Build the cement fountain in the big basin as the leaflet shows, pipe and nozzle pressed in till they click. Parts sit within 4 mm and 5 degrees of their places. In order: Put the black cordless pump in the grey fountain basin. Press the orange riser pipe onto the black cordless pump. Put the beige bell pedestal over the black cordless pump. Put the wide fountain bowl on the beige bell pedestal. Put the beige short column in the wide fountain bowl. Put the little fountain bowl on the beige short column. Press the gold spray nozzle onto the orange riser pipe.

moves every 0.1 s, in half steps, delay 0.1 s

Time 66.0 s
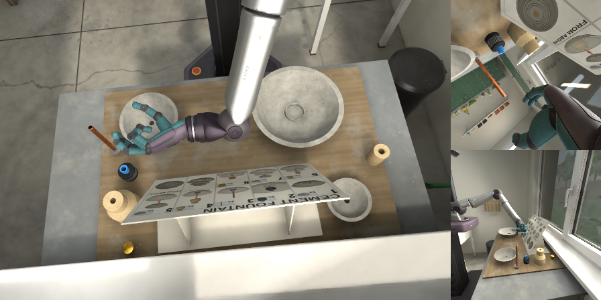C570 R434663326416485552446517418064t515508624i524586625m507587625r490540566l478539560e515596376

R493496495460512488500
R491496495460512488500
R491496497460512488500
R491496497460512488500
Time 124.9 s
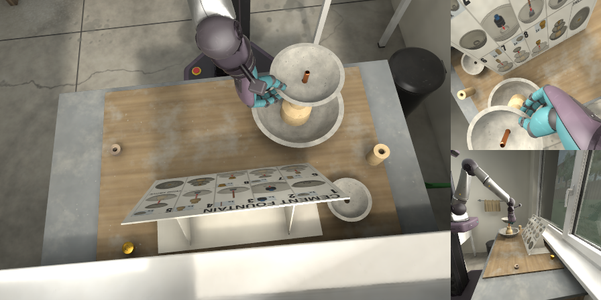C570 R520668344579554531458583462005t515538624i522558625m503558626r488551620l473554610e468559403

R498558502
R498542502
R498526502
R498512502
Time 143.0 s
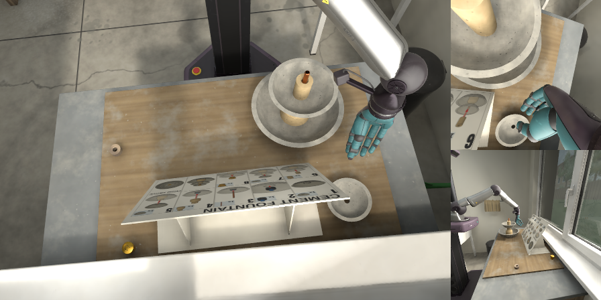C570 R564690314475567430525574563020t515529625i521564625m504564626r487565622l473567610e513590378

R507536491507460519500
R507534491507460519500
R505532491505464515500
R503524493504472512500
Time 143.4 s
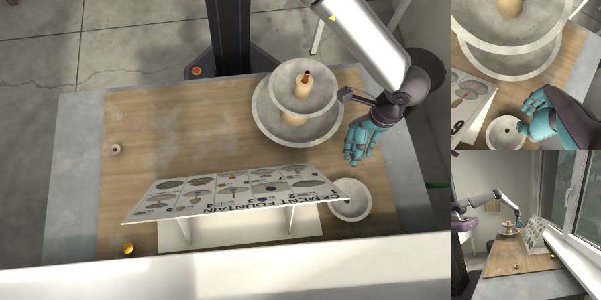C570 R566697311485568428500572569020t515529625i521564625m504564626r487565622l473567610e517598376

R502514498501482508500
hold
hold
R496498501
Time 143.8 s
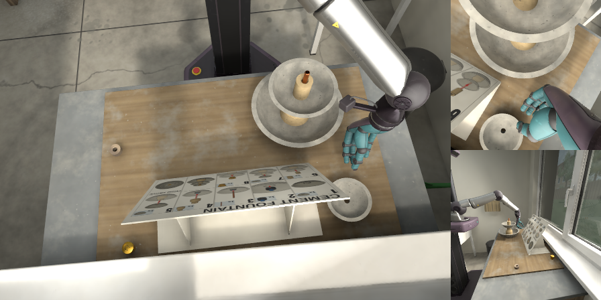C570 R566699311489568428491572569020t515529625i521564625m504564626r487565622l473567610e518600376

hold
hold
hold
R497504496
R498512488
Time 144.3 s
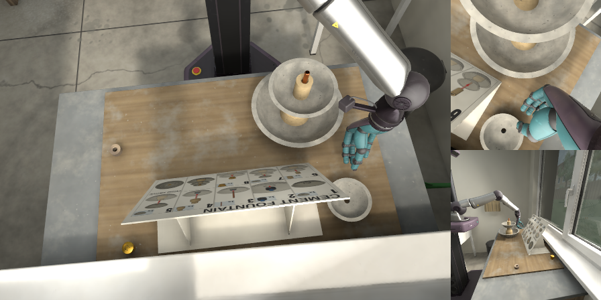C570 R566699311489568428492572569020t515529625i521564625m504564626r487565622l473567610e518600376

R496526476500502500500
R495536466
R494538464
R495532468
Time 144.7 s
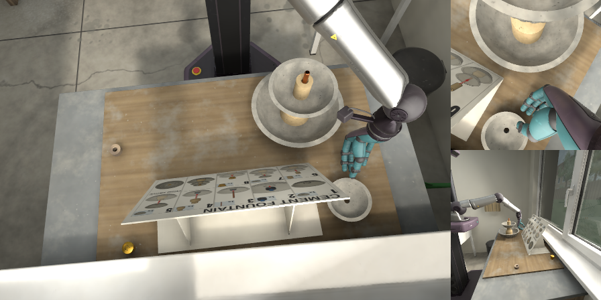C570 R565705305488568428492572569020t515529625i521564625m504564626r487565622l473567610e519608374

R494524477
R495516485
R497510492
R498504498
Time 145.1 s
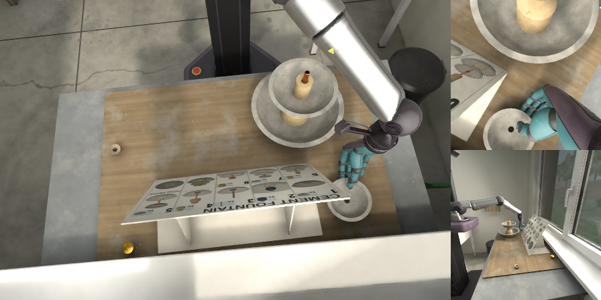C570 R565708301488568428492572569019t515529625i521564625m504562625r487565622l473567610e520613373

Rm500503500
Rt500506500i500495500m500496501r500495500l500494500
hold
Rt500506500i500494500m500497501r500495500l500494500
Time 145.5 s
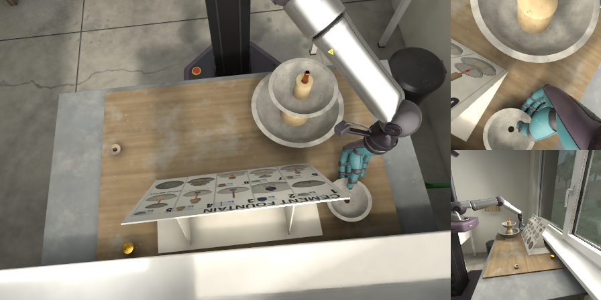C570 R565709301488568428492572569012t515533625i521561626m504559625r487562622l472563610e520613373

Rt500506500i500494500m500495500r500494500l500494500
Rt500505500i500496500m500499500r500495500l500494500
Rt500505500i500500499r500494500l500494500
Rt500507498i499495498m500498499r500493500l500494500
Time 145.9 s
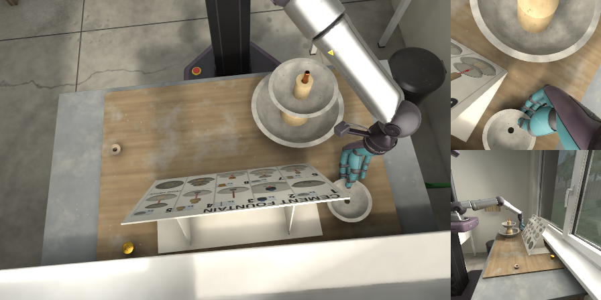C570 R565709301488568428492572569005t515537625i521558626m504557626r487555622l472556610e521613373

Rt502519492i499487495m500494497
Rt504530484i499480492m501490495
Rt504533482i499479491m501490495
Rm501490495
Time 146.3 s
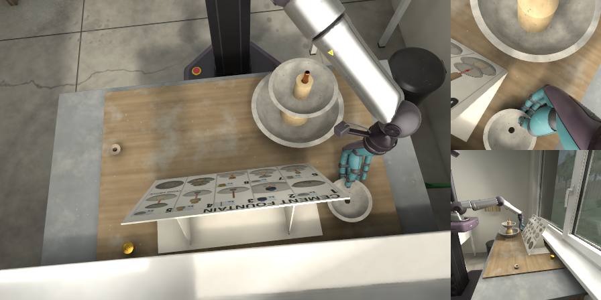C570 R565709301488568428492572569002t516540624i523557625m504556625r487550622l472552610e521613373

Rt503531484m500489495r501496498
Ri500479491
hold
hold
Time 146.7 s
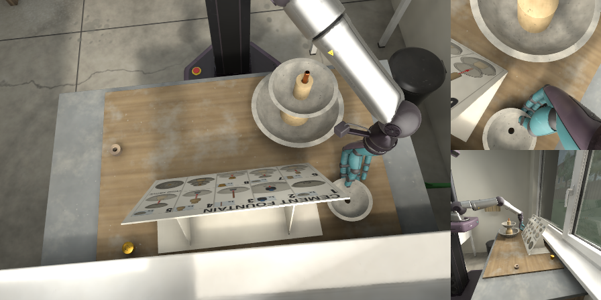C570 R565709301488568428492572569001t516540624i525556626m504555625r488549621l472552610e521613373

hold
hold
R498484502
R498470502
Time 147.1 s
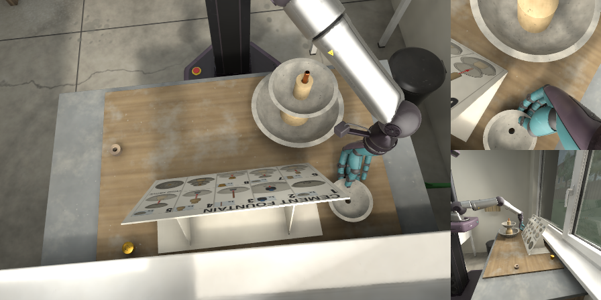C570 R565709301488568428492572569001t516539624i527554625m504555625r488549621l472552610e520613373

R501448504500502500500
R502432510500504500500t504533483r501496498
R508418523500512500500
R512410537498520500500
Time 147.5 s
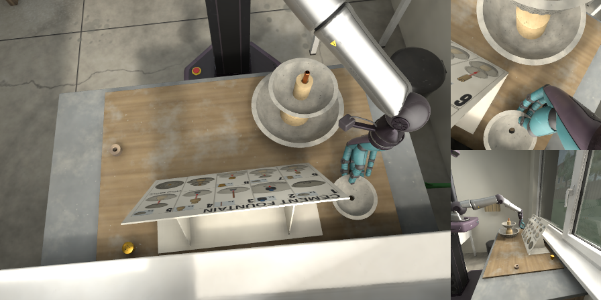C570 R565698303486569429494571570001t516539624i527554625m504555625r488549621l472552610e520606374

R520402551498530500500i492480490e506442523
R524400563498536500500
R525396567500540500500
R525396569500542500500
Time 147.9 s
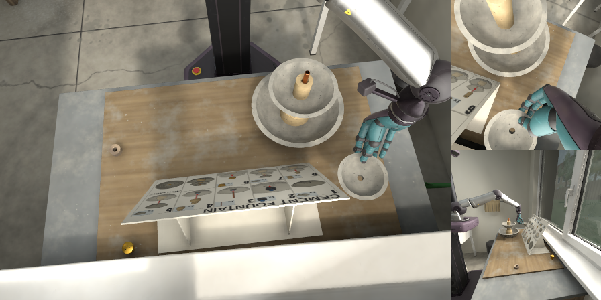C570 R569680313471568433508572569001t515539624i523556626m503555625r488548621l472552610e521594379

R526396571500542500500
R525398569500542500500t506532483i497479490r500498499
R521400570500540500500
R513404569500542500500
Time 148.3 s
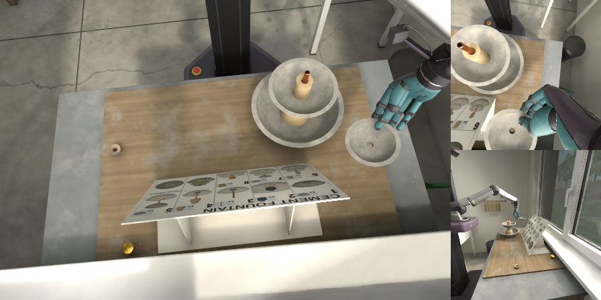C570 R573662325455568442526572565001t515539624i519557626m503554625r488547620l472552610e523585386

R497414571500542500500
R479428572498544500500i501479491
R455446572498544500500
R434462571500544500500
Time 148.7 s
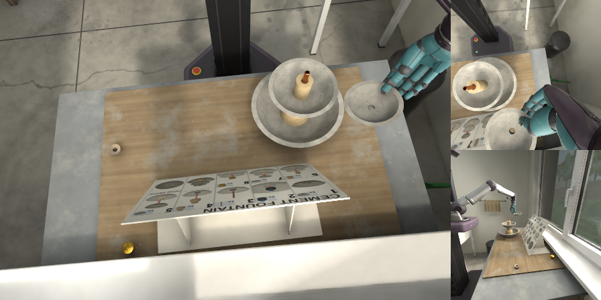C570 R570649339442568456542572555001t515539624i520557626m503554625r488547620l472552610e520574392

R416478570500542500500
R408490569500542500500
R407498566500538500500
R416504558502534500500
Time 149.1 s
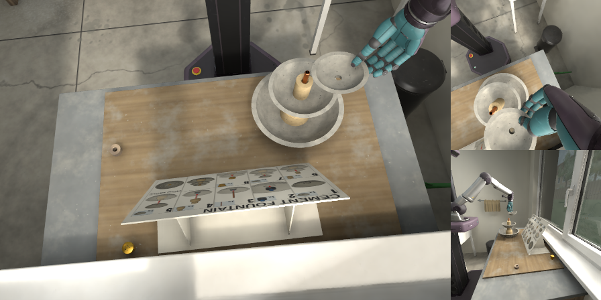C570 R554646352432568472555572542001t515539624i521557626m503554625r488547620l472552610e508562400

R442512540502524500500
R467520521
R487516510
R495508505500502502500
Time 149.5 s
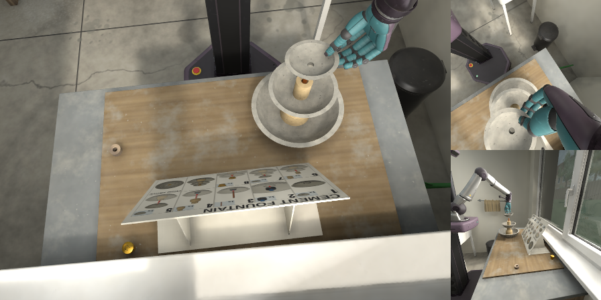C570 R547649357430569480560571537001t515539624i521557626m503554625r488547620l472552610e504559403

hold
hold
Rt505531484i499478490m501492496r500498499
hold
R500502500507500503500
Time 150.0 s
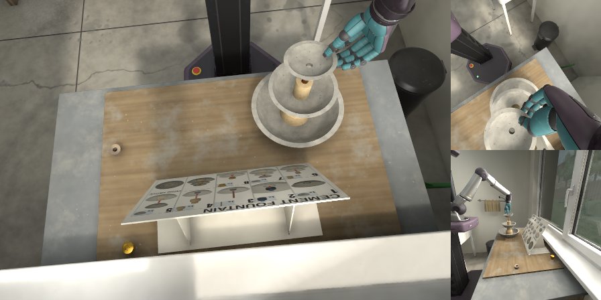C570 R547650357430568481559572537001t515539624i520557626m504554625r488546620l472552610e504559403

R500506498515500504500e505526467
R501512496521500507500r501500500
R500516498521500507500
R500518500
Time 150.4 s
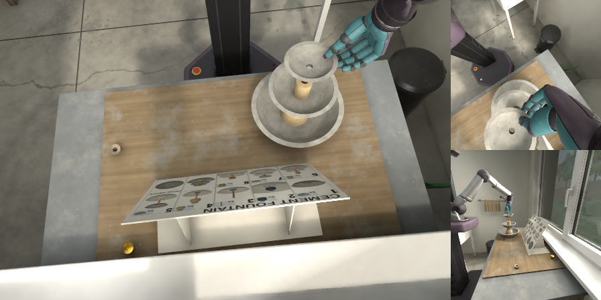C570 R547651356428568487558569543001t515539624i520557626m504554625r488546620l472552610e505564396

R498520502
R498522502
R498526502500500500500
R498530502
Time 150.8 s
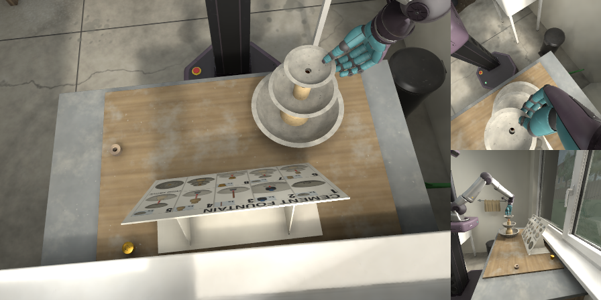C570 R547655357427567490557568546001t515539624i520557626m504554625r489546620l472552610e507566394

R498534502
R498530502
R498524502
hold
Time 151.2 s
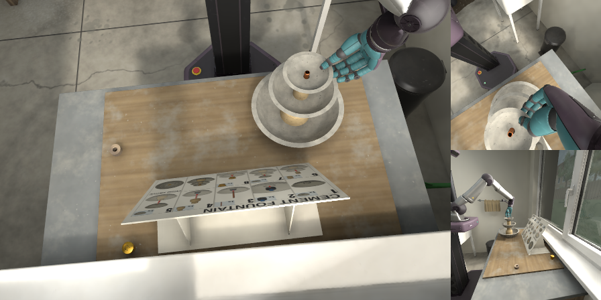C570 R547661357427567490557568546001t515539624i520557626m504554625r489546620l472552610e507568392

hold
Rr500498499
R496498503
hold
Rt503524490i500483493m501494498r500499499
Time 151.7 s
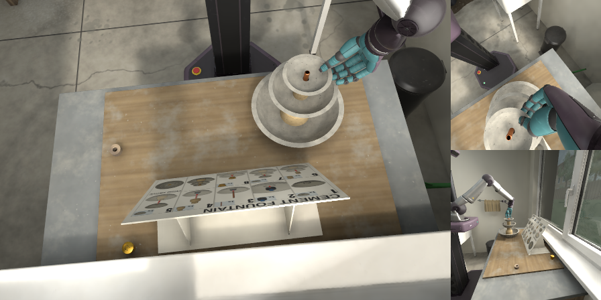C570 R547663357427567490557568546001t515539624i520557626m504554625r489546620l472552610e508569392

Rt501508497i500494498m500498499r500499500
Rt500499500i500501500m500501500r500501500l500501500
Rt500497500i499504500m500503500r500503500l500504500
R498500502t500496500i499505500m500505500r500507501l500505500
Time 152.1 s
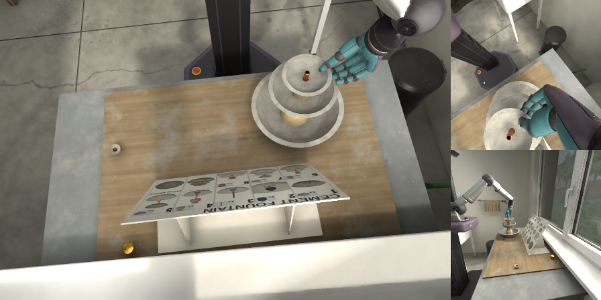C570 R547663357427567490557568546006t515537624i520559626m504556625r488547620l472553610e508569392

Rt500491500i500508499m500510500r500511501l500514500
Rt500493500i501505499m500508500r500514501
Ri501502500m500505500r499512501
Rt500499500
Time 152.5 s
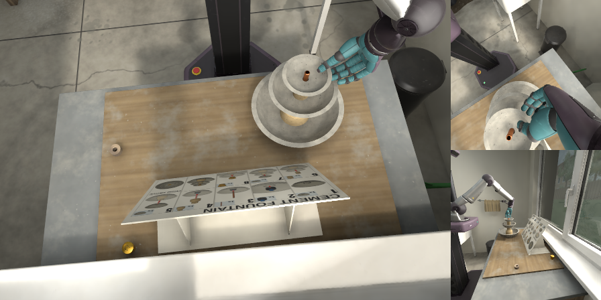C570 R547663357427567490557568546021t515529624i521565625m504564625r488561621l472566610e508569392

hold
R498496502
R503494504
R511488506
R522480511
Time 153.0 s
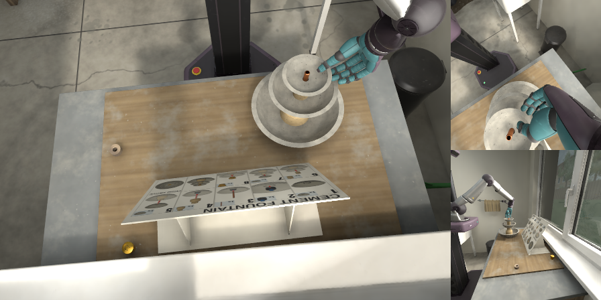C570 R547662357427567490557568546020t515529624i521564626m504565625r487565622l472567610e508569392

R529474514
R528474512
R520480509
R511488506
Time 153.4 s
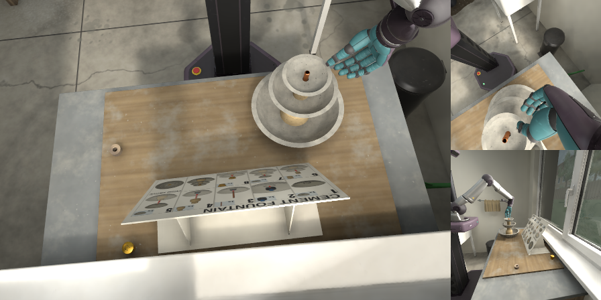C570 R553658359427567490557568546020t515529624i521564626m504565625r487565622l472567610e510568393

hold
hold
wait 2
Rt500496501i501506501m500502501r500499500
Rt500483503i501519503m501513503r501489492l502495498
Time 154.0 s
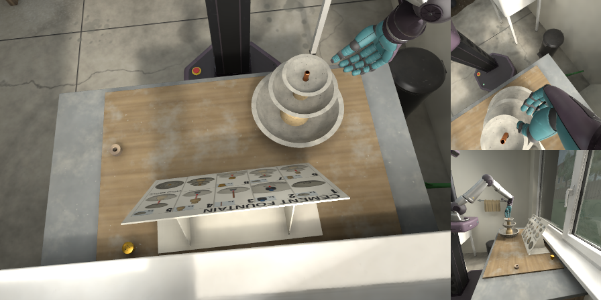C570 R554657359427567490557568546021t515529624i521565626m504565625r487565622l472567610e511568393

Rt500470502i502533501m501527503r502475473l506480487
Rt500466498i502534497m502536500r502477457l507472469
Rt500474496m502530498r501488458l504480458
Ri501510497m502517497r500500475l501491467
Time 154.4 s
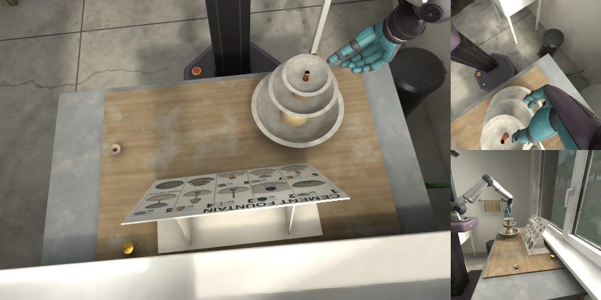C570 R554657359427567490557568546084t515498626i523599627m505595628r489539587l479542588e511568393

Rr500501487l500500481
hold
Rt500499500r501500496l500501496
R496496501500502498500t500514501i500491500m500491500
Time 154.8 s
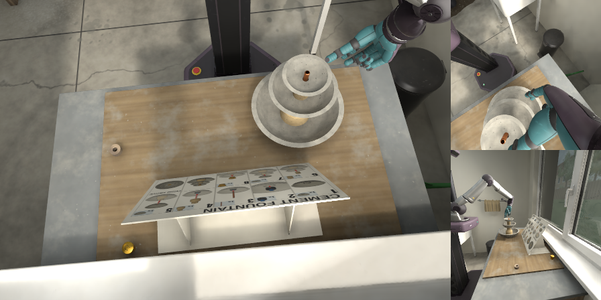C570 R554657359427567490557568546096t515488623i523604625m507606625r490540567l478539561e511568393

R495492495495510495500t500516501i500488500m500488500
R496486488489520492500t500514501i500489500m500488500l501500499
R495480485484528488500i500490500m500488500
R495474483480534487500t500506499i500488500m500488500
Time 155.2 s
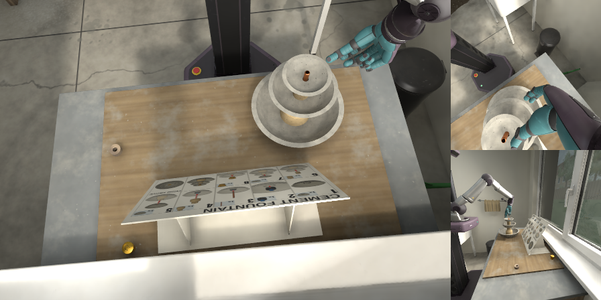C570 R553656357428569493562568539074t515504627i523592625m507594625r490540566l479539560e508566395

R493472479479536485500t500500498i500488500m500488500
R493472479477536485500t500507499i500489500m500488500
R490474477479536485500t500509500i500495500m500493500
R486474478479538485500t500510500i500495500m500495500
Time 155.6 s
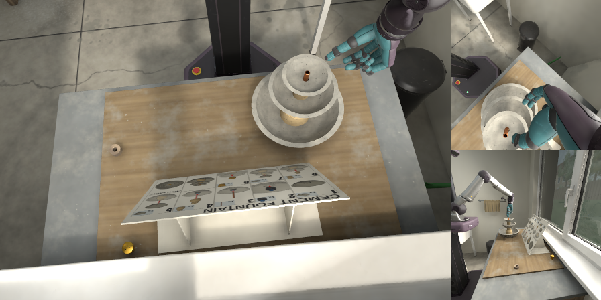C570 R553652354434575499574566515055t515509625i523578626m507579625r490540566l479539559e504561400

R482476475481538485500t500501500i500498500
R477476473482538487500t501510499i500492499m500492499r500500498l500500499
R473480472484538486500t500504500i500499500m500498500r499500500l500500501
R467480471484540486500t500501500l500500501
